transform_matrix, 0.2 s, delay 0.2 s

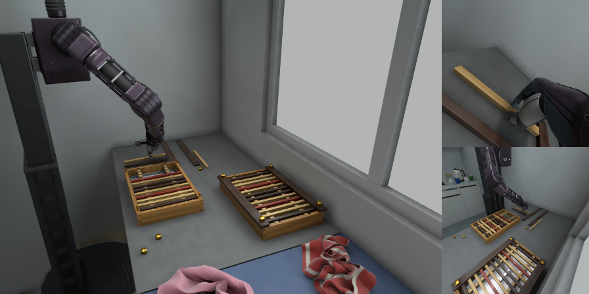R 336 -3 19, 2 16 -99, 14 98 17, 2, tips 13 28 104, 13 50 105, 5 37 55, -8 34 50, -17 32 45. Base. Camera -52 -1330 614, 47 80 -38, 86 -51 -1
matrix: -0.989 0.143 0.023 0.336 0.145 0.976 0.163 -0.003 0.001 0.165 -0.986 0.019; gripper: 0.002; thumb: 0.013 0.028 0.104; index: 0.013 0.050 0.105; middle: 0.005 0.037 0.055; ring: -0.008 0.034 0.050; little: -0.017 0.032 0.045
base: 0.000 0.000 0.000

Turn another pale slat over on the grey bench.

matrix: -0.989 0.146 0.007 0.352 0.146 0.989 0.010 -0.016 -0.005 0.011 -1.000 0.064; gripper: 0.000; thumb: 0.014 0.039 0.101; index: 0.015 0.039 0.102; little: -0.016 0.032 0.046
